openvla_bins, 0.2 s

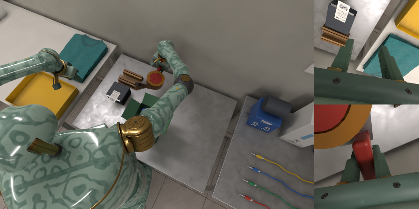R 21 -225 1204, -13 38 92, -80 -58 13, 22. L -411 -129 942, 8 22 97, -97 -21 13, 44. Base. Camera 1887, -2 -40 -91

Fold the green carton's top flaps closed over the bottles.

114 112 116 133 110 89 1 128 128 128 128 128 128 103 128 128 128
